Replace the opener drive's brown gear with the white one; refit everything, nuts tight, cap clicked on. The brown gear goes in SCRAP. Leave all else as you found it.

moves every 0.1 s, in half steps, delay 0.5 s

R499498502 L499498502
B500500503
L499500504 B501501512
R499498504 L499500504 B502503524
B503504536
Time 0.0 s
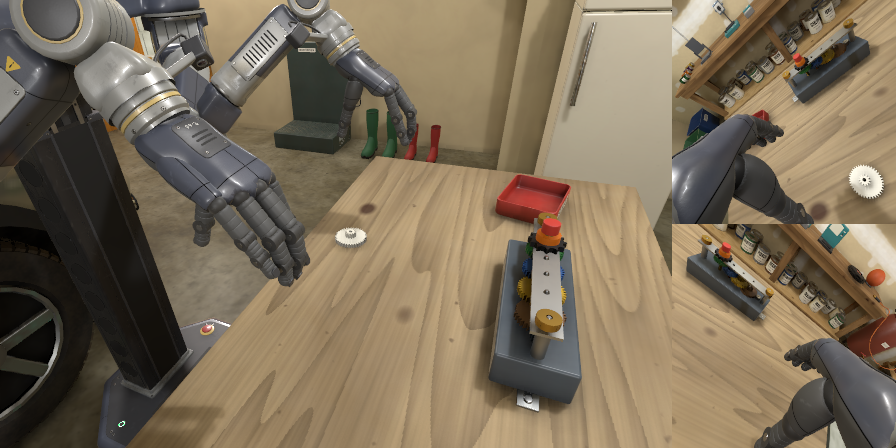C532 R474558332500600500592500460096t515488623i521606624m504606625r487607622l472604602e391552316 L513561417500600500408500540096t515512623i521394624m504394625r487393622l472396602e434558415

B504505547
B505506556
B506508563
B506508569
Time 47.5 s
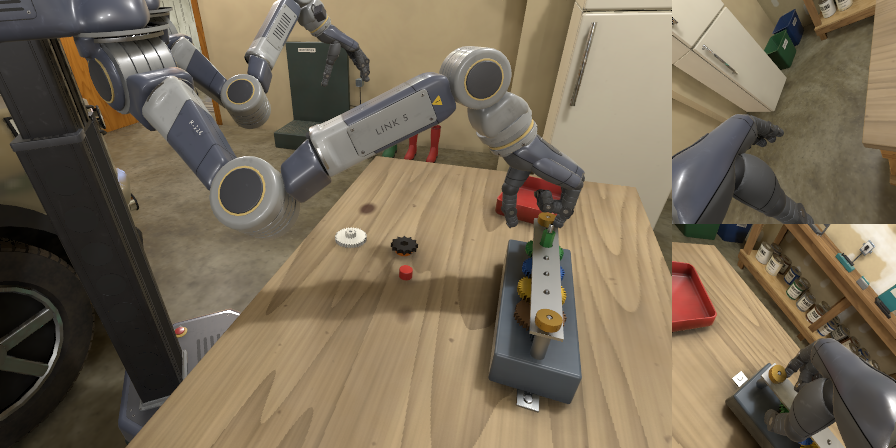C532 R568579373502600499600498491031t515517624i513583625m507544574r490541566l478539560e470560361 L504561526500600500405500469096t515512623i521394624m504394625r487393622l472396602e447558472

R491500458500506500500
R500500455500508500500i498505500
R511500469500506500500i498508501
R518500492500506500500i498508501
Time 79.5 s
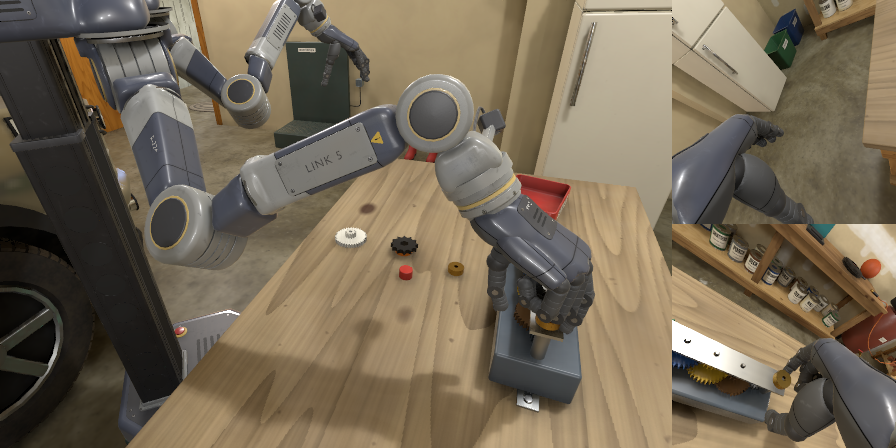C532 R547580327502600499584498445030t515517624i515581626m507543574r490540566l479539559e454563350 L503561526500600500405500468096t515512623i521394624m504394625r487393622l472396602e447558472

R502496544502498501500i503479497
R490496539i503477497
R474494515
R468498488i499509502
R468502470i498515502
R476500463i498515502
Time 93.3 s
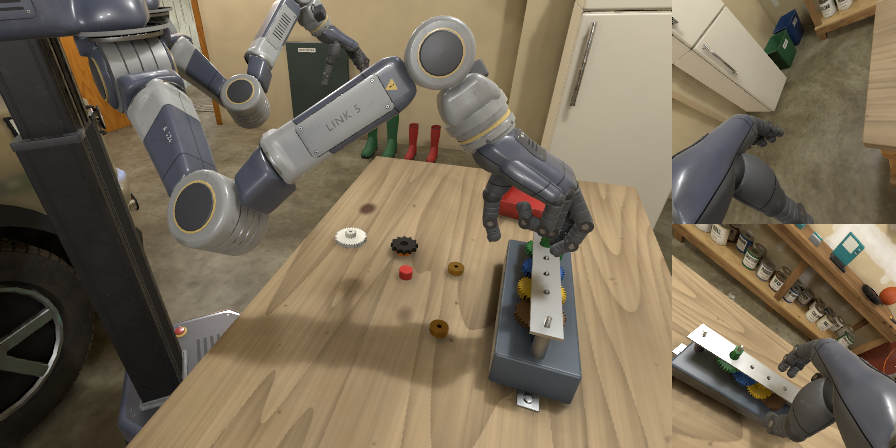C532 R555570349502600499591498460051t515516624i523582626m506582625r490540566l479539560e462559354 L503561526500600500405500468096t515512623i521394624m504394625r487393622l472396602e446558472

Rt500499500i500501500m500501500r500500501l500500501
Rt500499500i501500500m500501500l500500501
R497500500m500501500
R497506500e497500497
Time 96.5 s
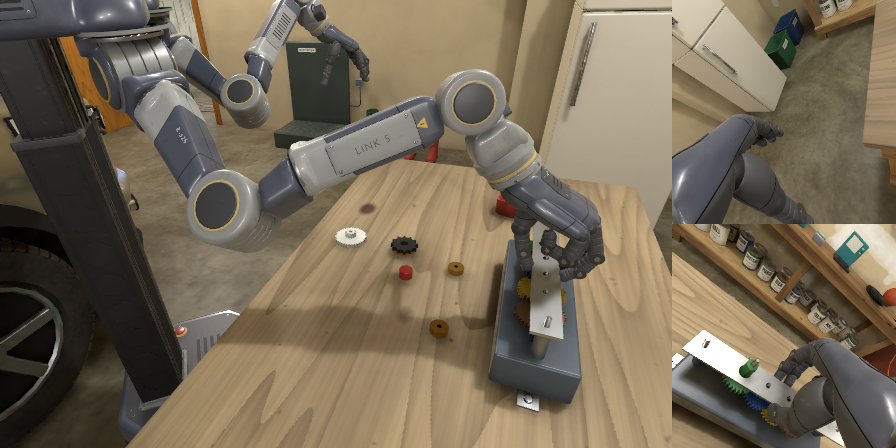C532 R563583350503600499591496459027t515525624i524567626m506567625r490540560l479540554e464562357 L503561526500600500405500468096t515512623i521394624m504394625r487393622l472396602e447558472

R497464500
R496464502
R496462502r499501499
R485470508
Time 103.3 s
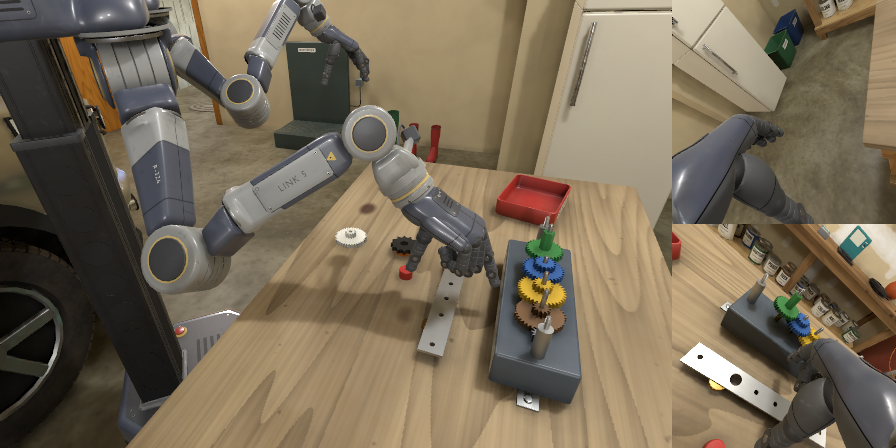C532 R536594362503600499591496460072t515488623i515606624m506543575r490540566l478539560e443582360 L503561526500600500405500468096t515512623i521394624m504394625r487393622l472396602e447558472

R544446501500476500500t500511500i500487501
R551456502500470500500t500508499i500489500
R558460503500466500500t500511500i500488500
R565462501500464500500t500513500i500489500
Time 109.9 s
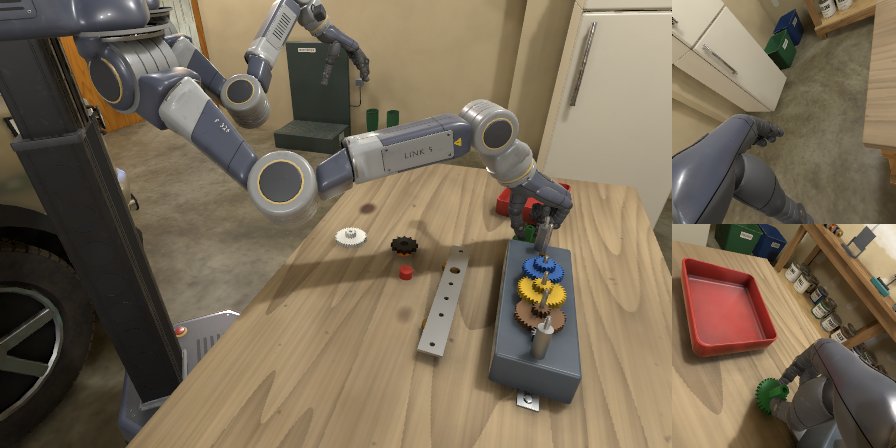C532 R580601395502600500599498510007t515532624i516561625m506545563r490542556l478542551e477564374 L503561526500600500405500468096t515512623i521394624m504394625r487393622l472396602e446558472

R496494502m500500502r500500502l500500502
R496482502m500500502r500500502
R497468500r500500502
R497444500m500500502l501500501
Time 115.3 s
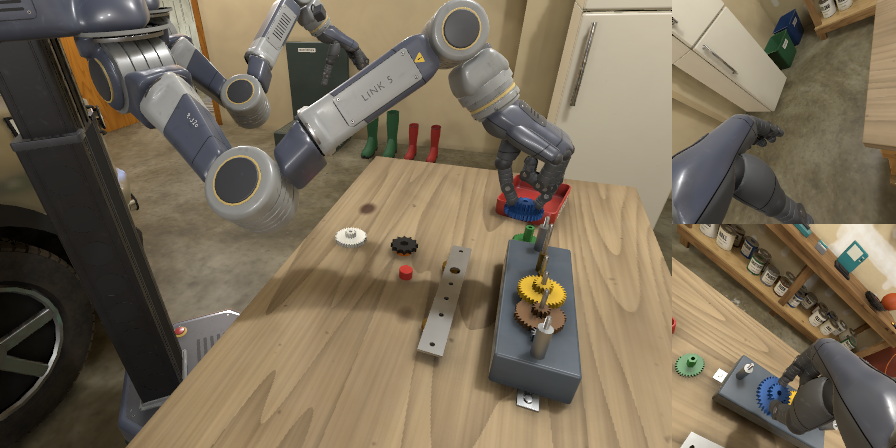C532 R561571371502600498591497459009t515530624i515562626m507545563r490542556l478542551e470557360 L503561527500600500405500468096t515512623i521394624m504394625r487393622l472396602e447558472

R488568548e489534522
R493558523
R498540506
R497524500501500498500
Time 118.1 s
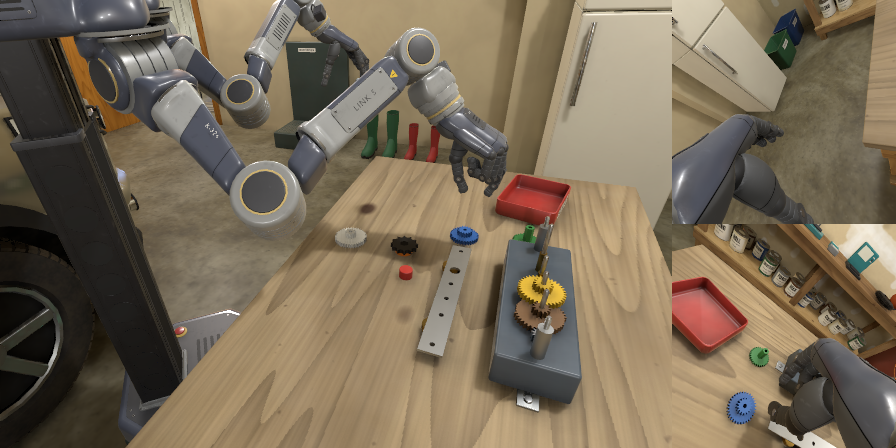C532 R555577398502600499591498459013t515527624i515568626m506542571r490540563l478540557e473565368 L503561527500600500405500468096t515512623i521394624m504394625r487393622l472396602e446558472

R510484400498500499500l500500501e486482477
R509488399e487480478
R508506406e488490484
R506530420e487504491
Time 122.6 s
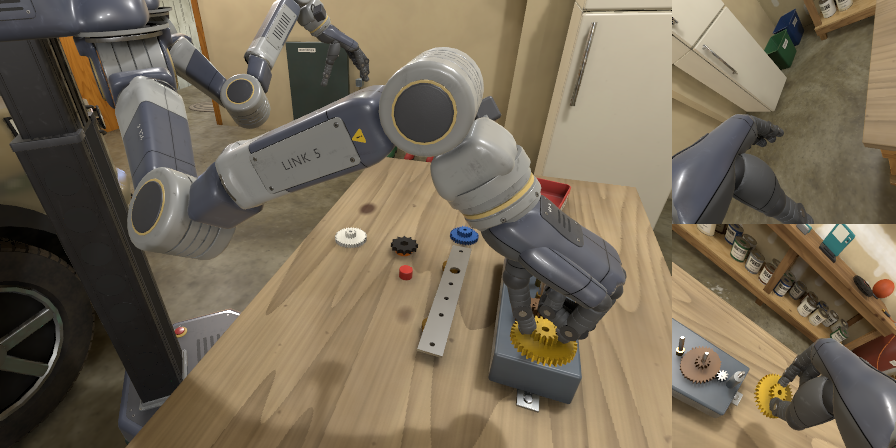C532 R543574313502600499591498459006t515532625i515562625m507545563r490542556l478542551e453556346 L503561526500600500405500468096t515512623i521394624m504394625r487393622l472396602e447558472

R497536503
R496522502
R497508500
hold
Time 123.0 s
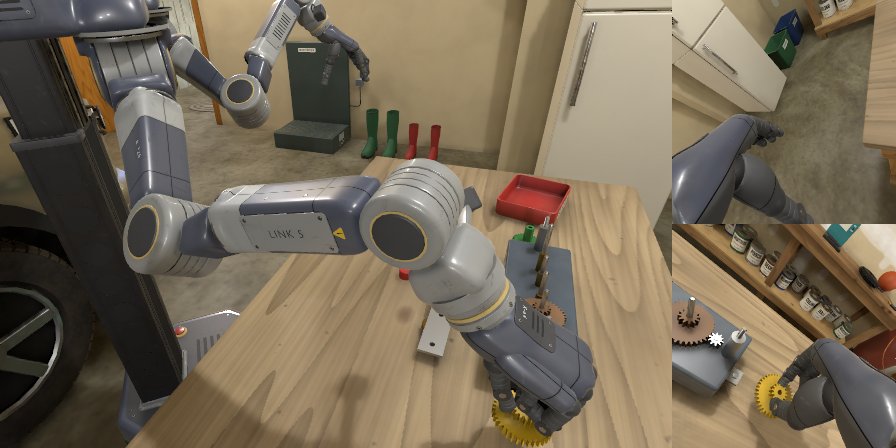C532 R540594307502600499591498459006t515532625i515562625m507545563r490542556l478542551e448564348 L503561526500600500405500468096t515512623i521394624m504394625r487393622l472396602e447558472

hold
R497498503
Rt501508498i501492498r500501500
Rt500503499i500496499
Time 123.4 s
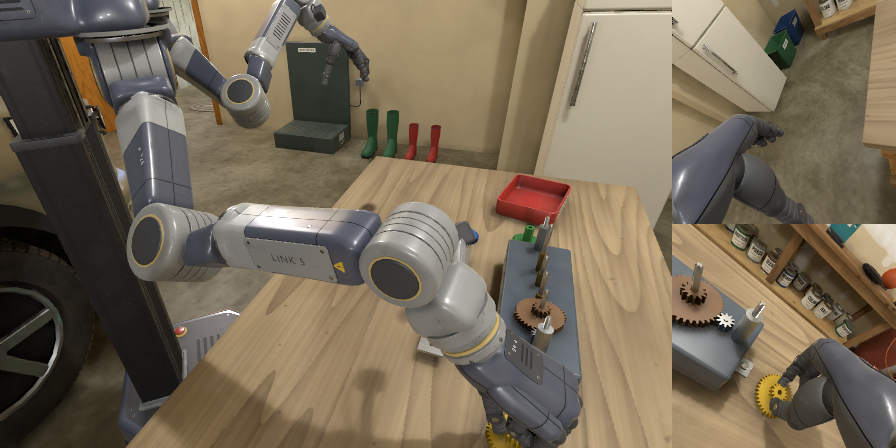C532 R540602307502600499591498459006t515532625i515562625m507545563r490542556l478542551e447568350 L503561526500600500405500468096t515512623i521394624m504394625r487393622l472396602e447558472

R499496502t500499500i500501500r500499500
Rt500498500i500502500r500499500
Rt500497500i500503500
Rt500496500i500503500
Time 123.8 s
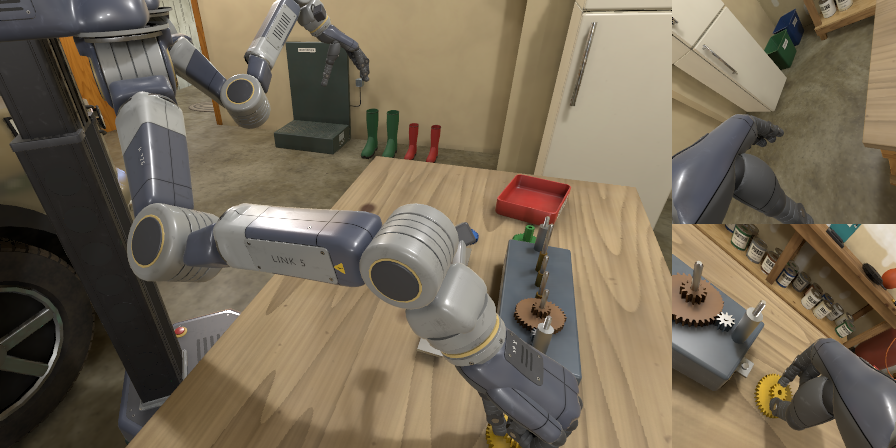C532 R540602307502600499591498459006t515532625i515562625m507545563r490542556l478542551e447568350 L503561526500600500405500468096t515512623i521394624m504394625r487393622l472396602e447558472

Rt500496500m500500501r500500501l500500501
Rm500499505r500500503l500498504
Rt500499500m500499506r500499504l500499503
Rm500500505r500499507l500499504
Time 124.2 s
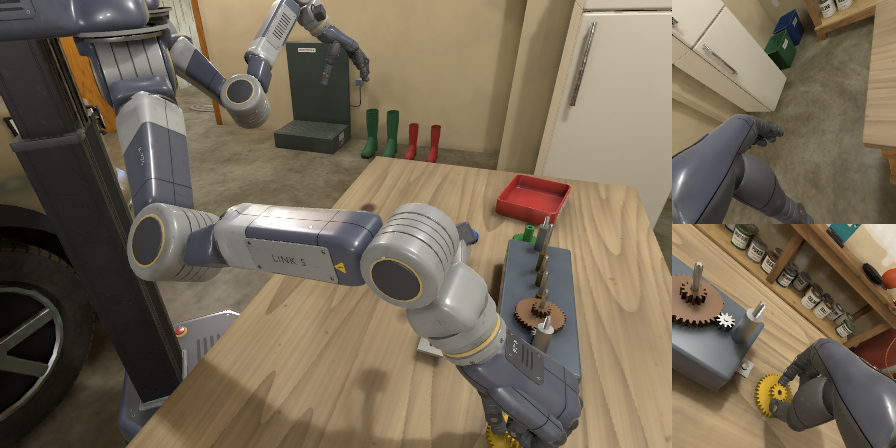C532 R540602307502600499591498459009t515530625i515564625m507545563r490542556l478542551e447568350 L503561526500600500405500468096t515512623i521394624m504394625r487393622l472396602e447558472

R496496502m499500504
R496484502m499501504r500500504l501498504
R497468500m500500502r500500502
R499442502m500500502r500500502l501499503
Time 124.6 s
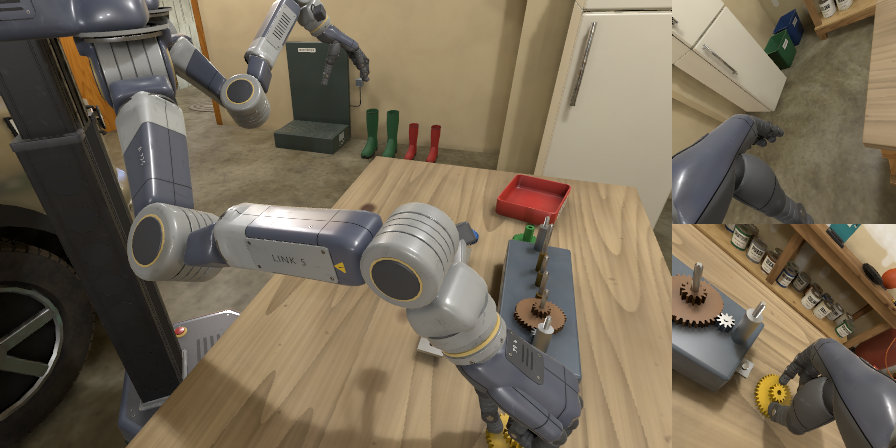C532 R540602307502600499591498459014t515526625i515567625m507544565r490542558l478541553e447568350 L503561526500600500405500468096t515512623i521394624m504394625r487393622l472396602e447558472

R499418507t500502500i500499500m500499503
R509406521m500500502e517458483
R518408537t500501500m500500502e522456487
R528424556
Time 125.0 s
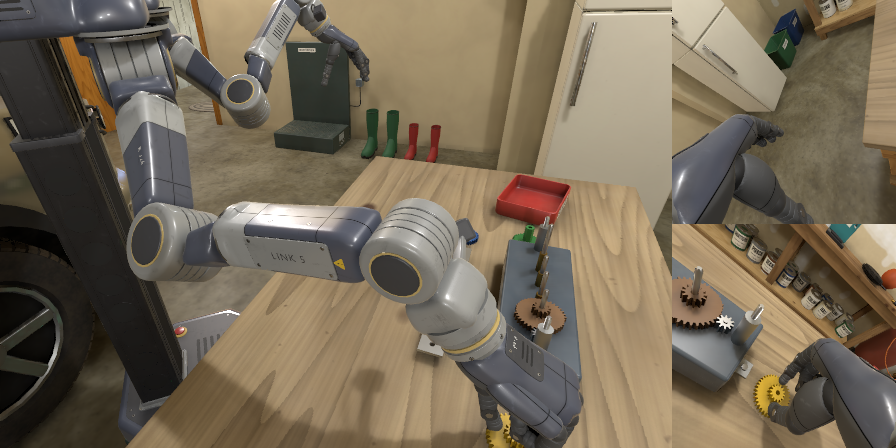C532 R540600307502600499591498459014t515526625i515567626m506544571r490541564l478539557e447568350 L503561526500600500405500468096t515512623i521394624m504394625r487393622l472396602e447558472

R538444573
R544462583
R546474588
R541496581
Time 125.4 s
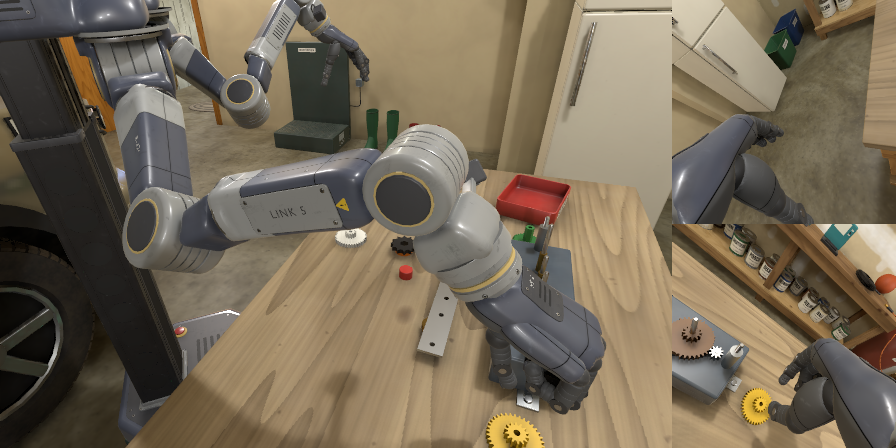C532 R542583310502600499591497459012t515528625i515566626m506544573r490541566l479539559e449562347 L503561526500600500405500468096t515512623i521394624m504394625r487393622l472396602e447558472

R533522569
R519544543
R507554517e495524509
R500554503
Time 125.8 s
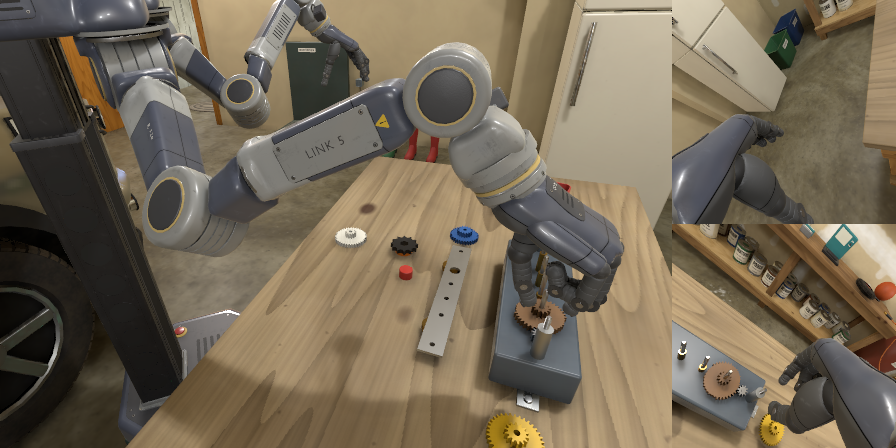C532 R551572326502600499591498459012t515528625i515566626m506544574r490541566l479539559e456557348 L503561527500600500405500468096t515512623i521394624m504394625r487393622l472396602e447558472

R496550499
R496534502
R496520502
R499508502
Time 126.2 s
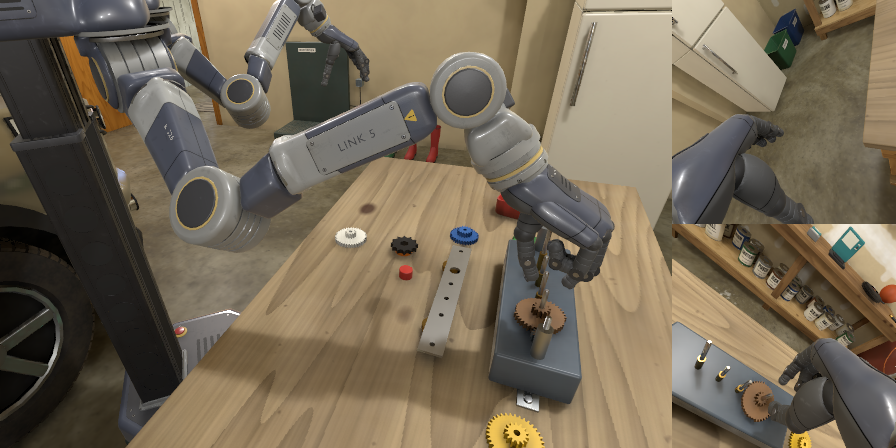C532 R557578338502600499591498459012t515528625i515566626m506544574r490541566l479539559e461559353 L503561527500600500405500468096t515512623i521394624m504394625r487393622l472396602e447558472

hold
hold
Rt500503500i500497500
Rt500506500i500495500
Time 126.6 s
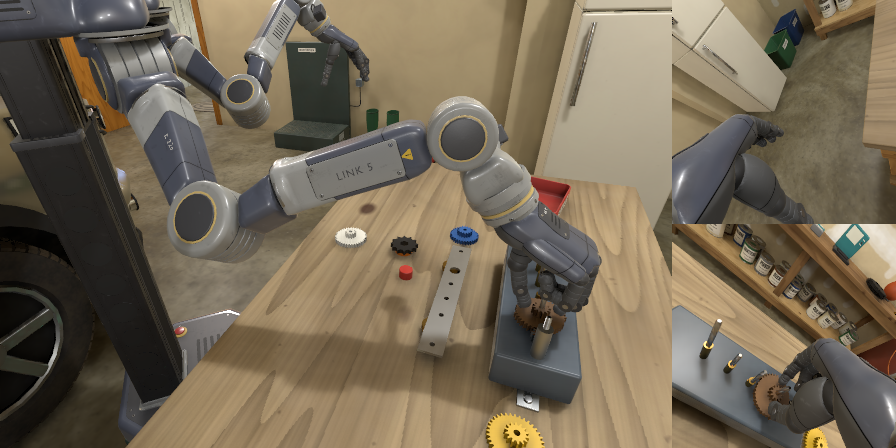C532 R557588338502600499591498459012t515528625i515566626m506544574r490541566l479539559e459564354 L503561526500600500405500468096t515512623i521394624m504394625r487393622l472396602e447558472

Ri500495500
Rt500506500i500494500
Rt500503500i501494500
Rt500503499i500496499
Rt501507497i501493497m500500498r500500498l500500499
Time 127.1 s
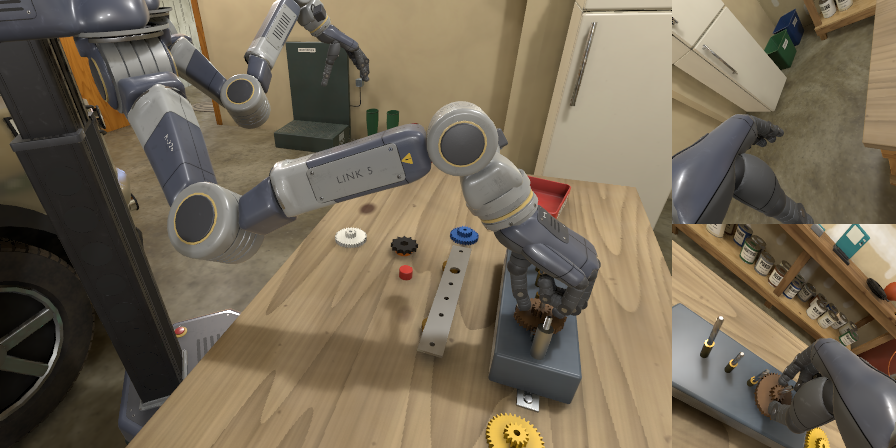C532 R557588338502600499591498459011t515529625i515565626m506544574r490541566l479539559e459565354 L503561526500600500405500468096t515512623i521394624m504394625r487393622l472396602e447558472

Rt501510496i501491496m500500497r500500497l501500497
Rt501510497i501492497
Rt501510498i502491498m500500497r500500497
Rm500500497r500500497l501501498
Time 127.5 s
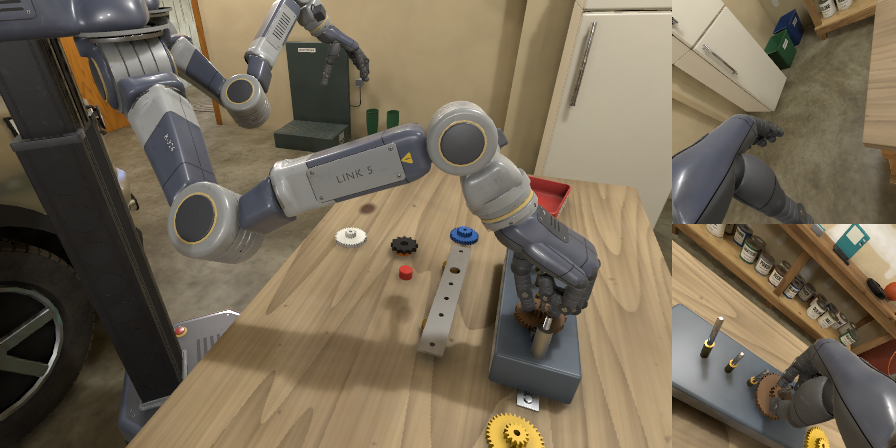C532 R557588338502600499591498459005t515532625i516561626m506544574r490541566l479539559e459565354 L503561526500600500405500468096t515512623i521394624m504394625r487393622l472396602e447558472

Rm500500497l501501498
Ri501490497m500500497r500500497l500500498
Rm500500497l500500498
R496488502
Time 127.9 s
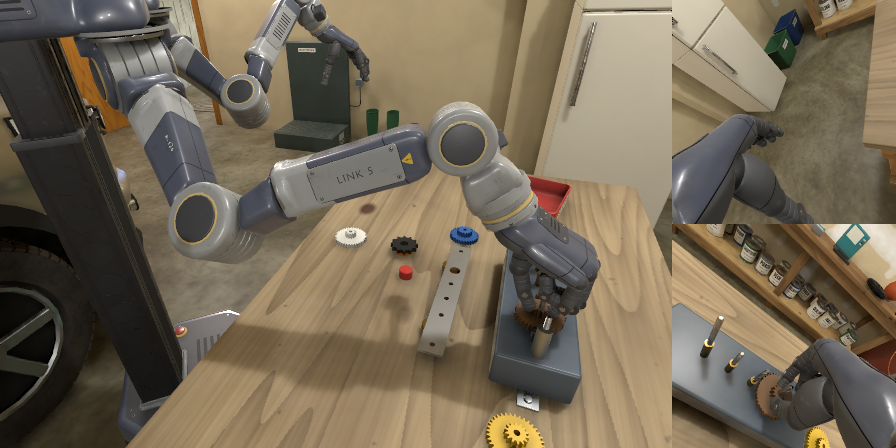C532 R557588338502600499591498459004t515533624i516560625m506544571r490540563l479539556e459565354 L503561526500600500405500468096t515512623i521394624m504394625r487393622l472396602e447558472

R496472502m500500497r500501497l500501498
R499458502
R497450503
R496446502m500501498r500501499l500501499
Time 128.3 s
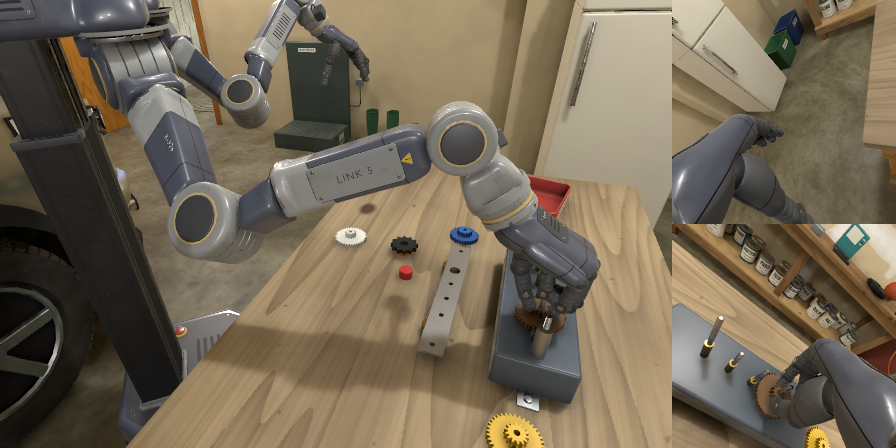C532 R557588338502600499591498459004t515533625i516560626m506544568r490540560l479540554e459565354 L503561526500600500405500468096t515512623i521394624m504394625r487393622l472396602e447558472

R497446503
R504444517e518464494
R511440536500498500500r499501499
R523458565500494497500
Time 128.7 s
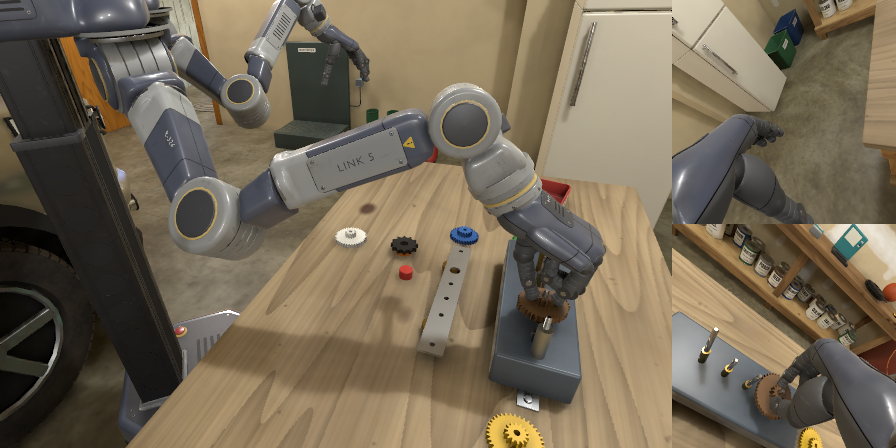C532 R557582338502600499591498459004t515533625i516560626m507544565r490541557l479540552e460563354 L503561526500600500405500468096t515512623i521394624m504394625r487393622l472396602e447558472

R533484590498490496500
R537500601497490495500
R540502604498490493500
R537502604500490494500e534500535
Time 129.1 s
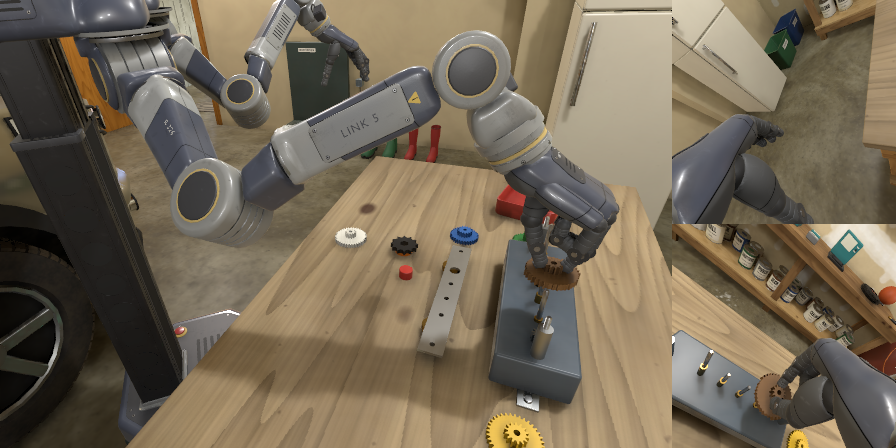C532 R558571340502600499591498459004t515533625i516560626m507545563r490542557l478541551e462556352 L503561526500600500405500468096t515512623i521394624m504394625r487393622l472396602e447558472

R537502604500490494500e535494536
R538502602500490494500
R538502602498490496500
R537502604498490496500
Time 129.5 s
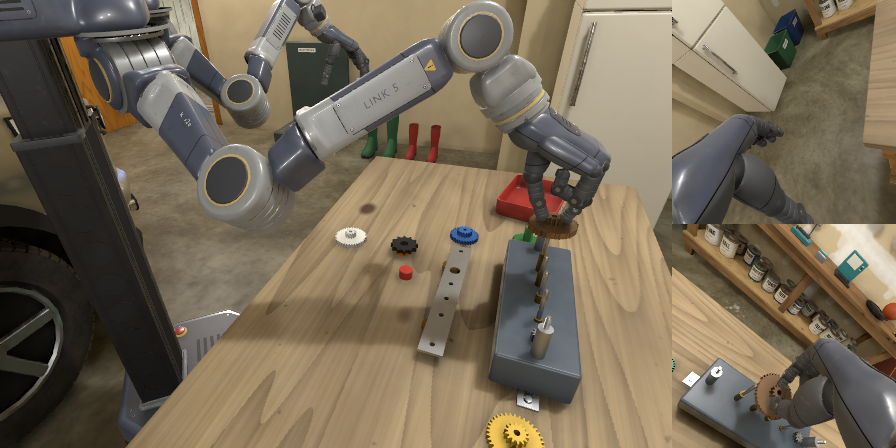C532 R566568359506600498594494466004t515533625i516560626m507545563r489543556l478541551e469555357 L503561527500600500405500468096t515512623i521394624m504394625r487393622l472396602e447558472

R537502604500490494500
R537502601498490493500
R537502601498490493500e535484557
R537504604498488493500e532480557
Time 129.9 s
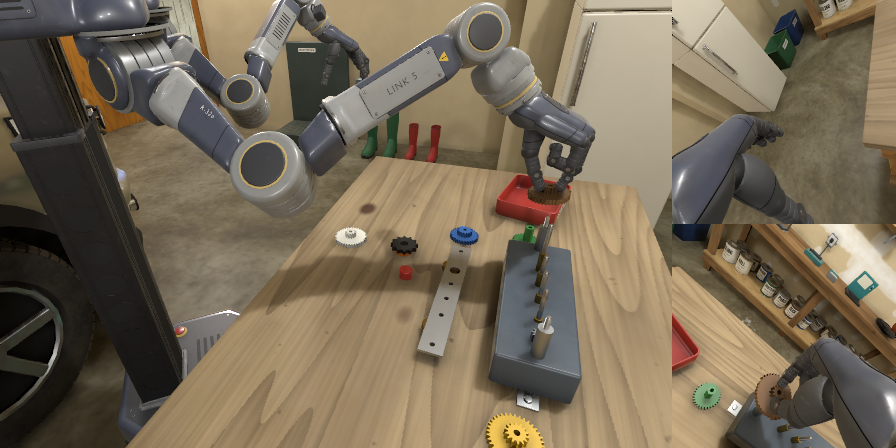C532 R575569382509600498596491473004t515533625i516560626m507545563r489543556l478541551e477554365 L503561526500600500405500468096t515512623i521394624m504394625r487393622l472396602e446558472

R537508601498486493500
R530532587500490494500
R523558568
R513562540
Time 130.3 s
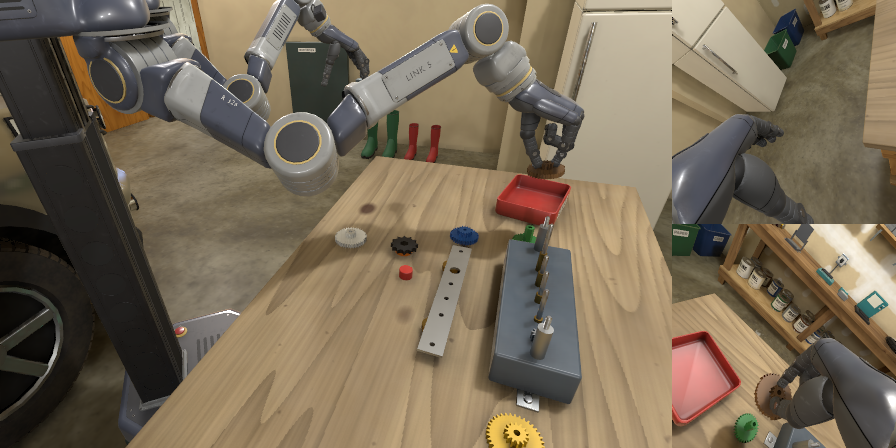C532 R584570404513599497597487481004t515533625i516560626m507545563r489543556l478541551e485552377 L503561526500600500405500468096t515512623i521394624m504394625r487393622l472396602e446558472

R502546515
R497524503
hold
hold
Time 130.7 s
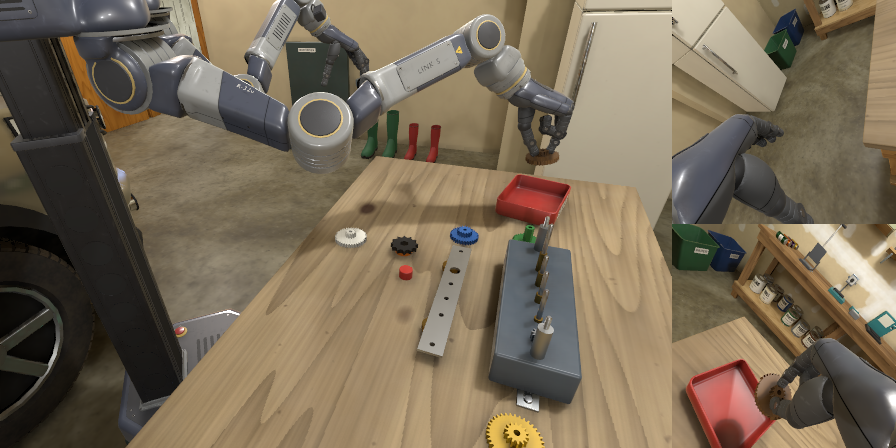C532 R592575424517599498598483488004t515533625i516560626m507545563r489543556l478541551e490550389 L503561527500600500405500468096t515512623i521394624m504394625r487393622l472396602e446558472

hold
R503508500
R508522499
R508540499
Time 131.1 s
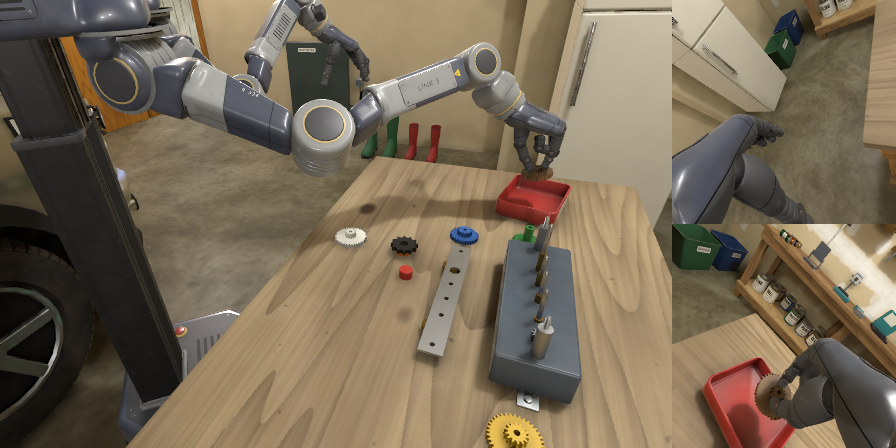C532 R593584428517599498598483488004t515533625i516560626m507545563r489543556l478541551e490553394 L503561526500600500405500468096t515512623i521394624m504394625r487393622l472396602e446558472

R507552498
R503550500
R499542502
R497528500
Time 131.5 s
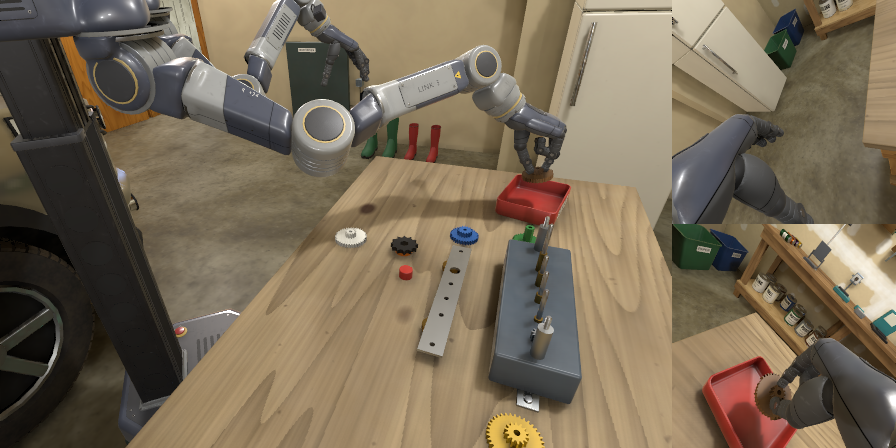C532 R594586427517599498598483488004t515533625i516560626m507545563r489543556l478541551e490553394 L503561527500600500405500468096t515512623i521394624m504394625r487393622l472396602e446558472

R497518500
hold
hold
hold
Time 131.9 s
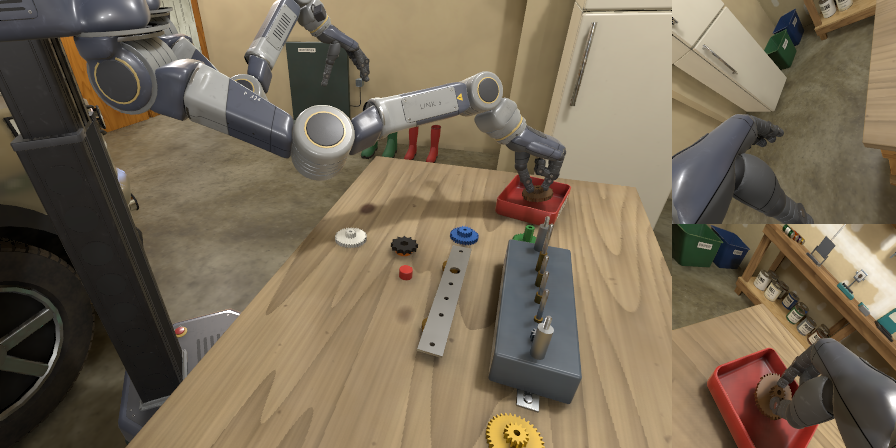C532 R596596427517599498598483488004t515533625i516560626m507545563r489543556l478541551e490556397 L503561526500600500405500468096t515512623i521394624m504394625r487393622l472396602e446558472

Rt501507498i501493498
Rt500502499i500497499
Rt500499500i500501500
Rt500498500i500502500
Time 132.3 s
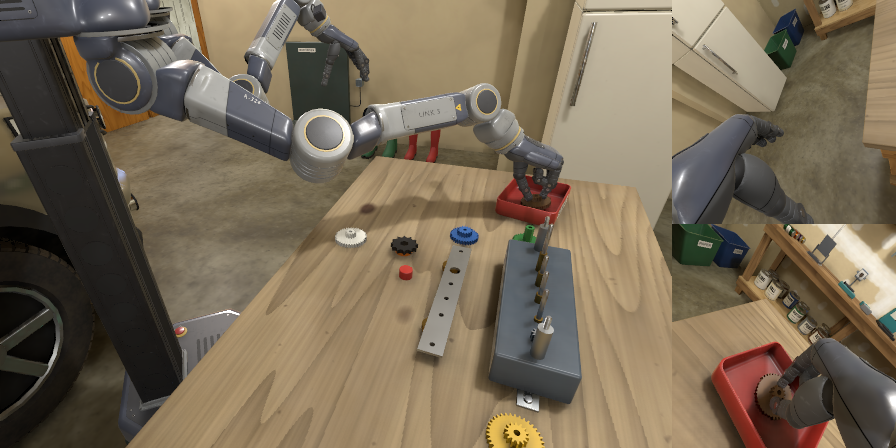C532 R596600427517599498598483488004t515533625i516560626m507545563r489543556l478541551e489558398 L503561526500600500405500468096t515512623i521394624m504394625r487393622l472396602e446558472

Rt500497500i500503500
Rt500496500i499504500
Rt500496500i499504500m500498503r500499502l500500503
Rm500499503r500498506l500499503
Rm500499507r500500505l501498506
Rm500500504r500499503
Rr500500502l500500503
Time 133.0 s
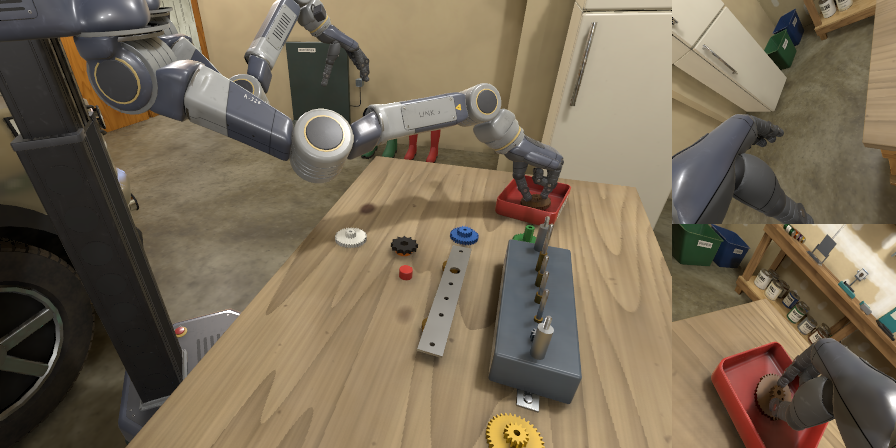C532 R596600427517599498598483488008t515531625i516562626m507545563r489543556l478541551e489558398 L503561526500600500405500468096t515512623i521394624m504394625r487393622l472396602e446558472

Rm500500502r500500502l500500502
R496492502r500500502
R496480502m500500502r500500502
R497462500m499500502r500500502l501500501e507480495
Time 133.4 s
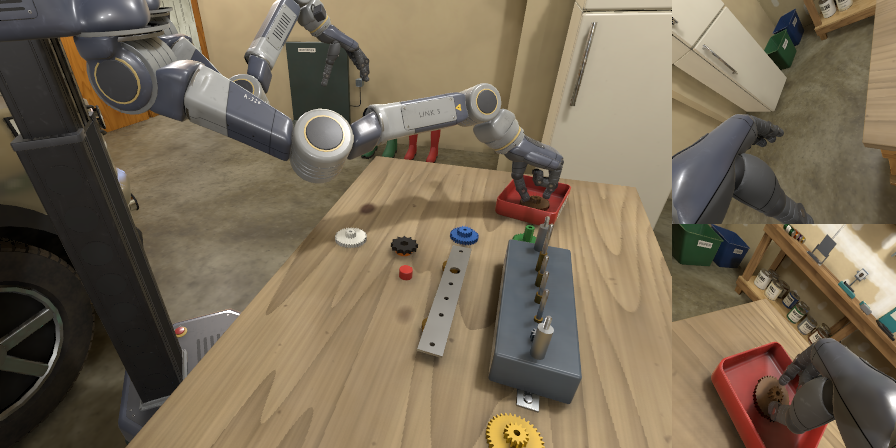C532 R596600427517599498598483488013t515528625i515566626m507544567r490541561l478540555e489558398 L503561526500600500405500468096t515512623i521394624m504394625r487393622l472396602e446558472

R494438500m499500502r500500502e509470489
R486420498500502500500m500500502
R466434494500508500500m500500502r500499501
R442458487502516501500m500500502
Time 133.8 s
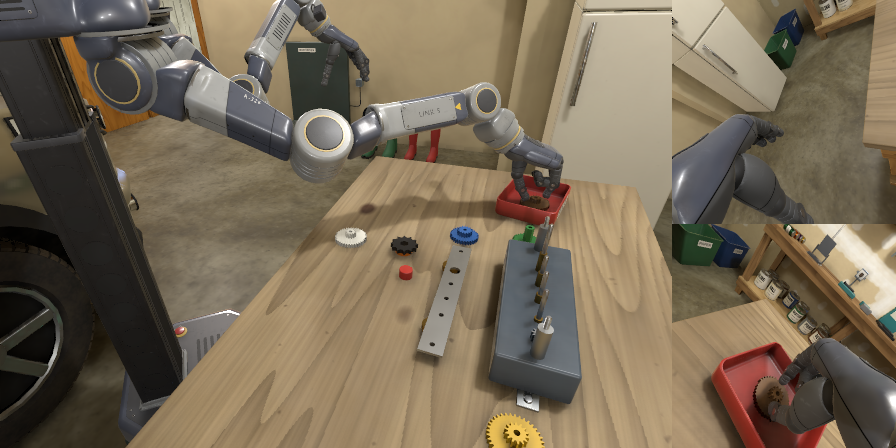C532 R596599427517599498598483488013t515527625i515567626m507543570r490541564l478540558e489558398 L503561526500600500405500468096t515512623i521394624m504394625r487393622l472396602e446558472

R418484482502522504500
R401496477503526505500
R393502476503528505500e469540462
R393502476502530507500e469534468
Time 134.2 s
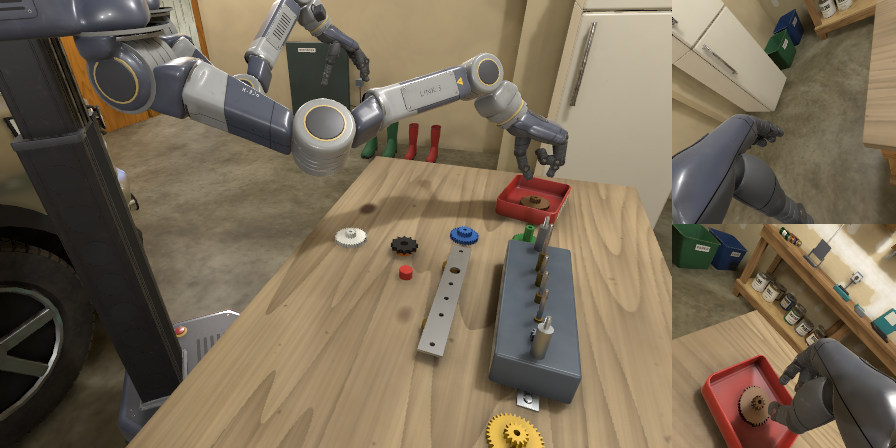C532 R594586427517598498598482487013t515527625i515567626m506543573r490541566l479540559e491553395 L503561526500600500405500468096t515512623i521394624m504394625r487393622l472396602e446558472

R393502476502530507500e470534477
R393502476502530507500e469534481
R393504476502530507500e469532484
R395502475502528507500e469530487
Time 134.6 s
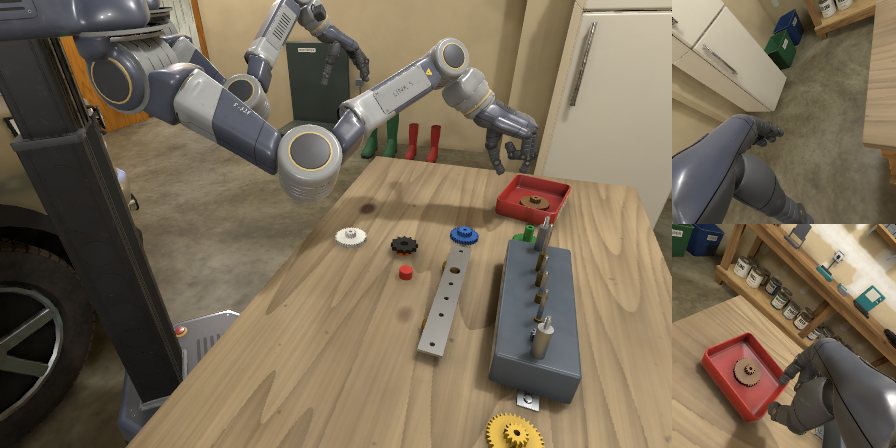C532 R576582422515599497594485470013t515527625i515567626m506543574r490540566l479540559e485560386 L503561526500600500405500468096t515512623i521394624m504394625r487393622l472396602e446558472

R399502476502526507500e471530491
R405500481502526504500e481502473
R417498486502522504500e503428426
R428500485502520504500e515378407
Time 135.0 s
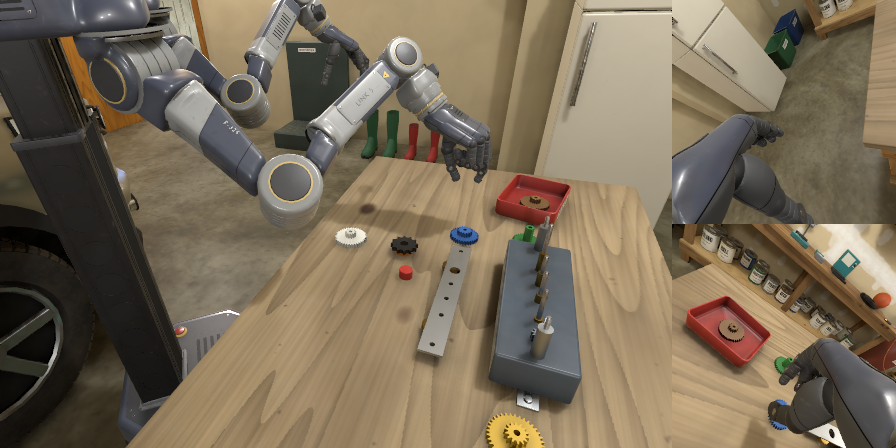C532 R553583417511599496586489450013t515527625i515567626m506543574r490540566l479540559e478568379 L503561527500600500405500468096t515512623i521394624m504394625r487393622l472396602e446558472

R432504478500520506500e509378426
R425504480502522507500e503390447
R411502481505524507500e497388458
R408506478503526505500e492408469
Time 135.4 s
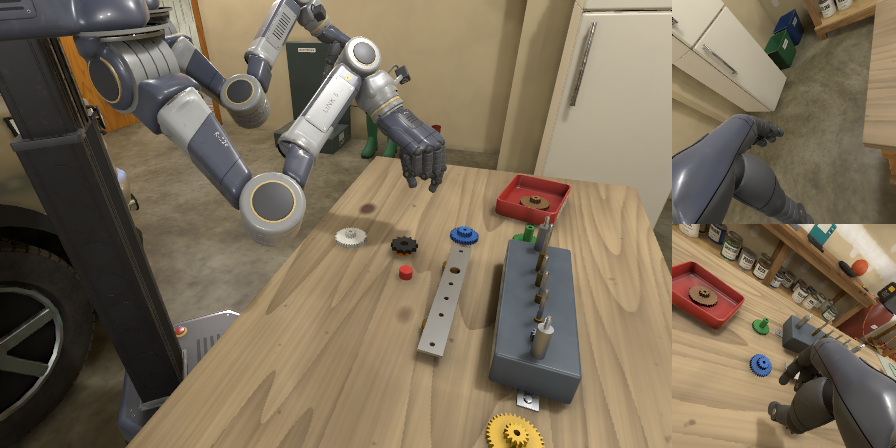C532 R533583412508600497575492434013t515527625i515567626m506543574r490540566l479540559e472572375 L503561527500600500405500468096t515512623i521394624m504394625r487393622l472396602e446558472

R422518480500524506500e493446483
R447530488502516504500e494478492
R471536496e497484495
R487530499500502503500e503484500
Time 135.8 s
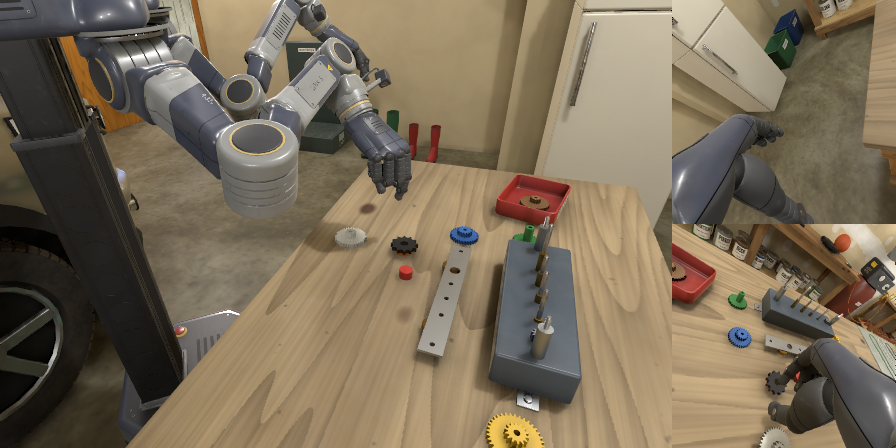C532 R517584408505600497564495423013t515527625i515567626m506543574r490540566l479540559e473548358 L503561526500600500405500468096t515512623i521394624m504394625r487393622l472396602e446558472

Re504488501
hold
R499498502
hold
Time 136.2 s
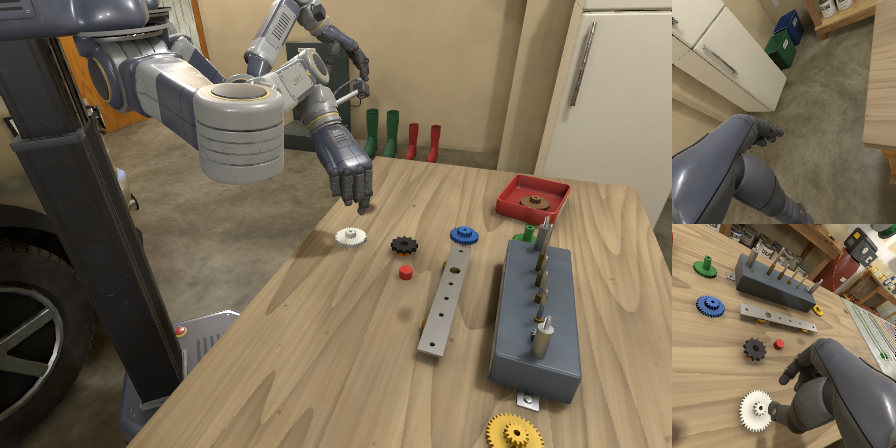C532 R503588404502600498553497415013t515527625i515567626m506543574r490540566l479540559e471535353 L503561526500600500405500468096t515512623i521394624m504394625r487393622l472396602e446558472

R496506502e503494503
R493518505e508490507
R493530508e514484512
R493540508e515482513
